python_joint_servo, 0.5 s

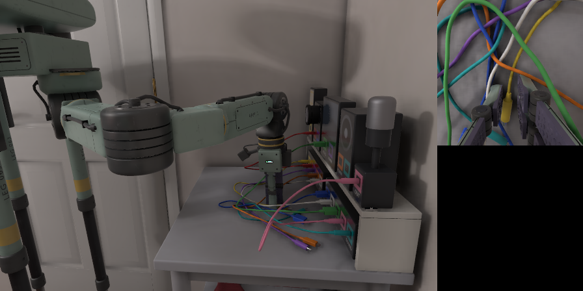R joints 49 90 -90 111 87 -89 73, 699 53 19, 5 -1 -100, 19 98 0, 17. Torso joints 607. Base. Camera 659 -620 350, -14 96 -26, 99 13 -4
arm.servo_j([0.853, 1.568, -1.570, 1.939, 1.526, -1.555, 1.273])
arm.gripper.move(0.017)
torso.move(0.607)
base.move(0.000, 0.000, 0.000)

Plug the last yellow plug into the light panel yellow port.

arm.servo_j([0.850, 1.570, -1.568, 1.922, 1.523, -1.558, 1.259])
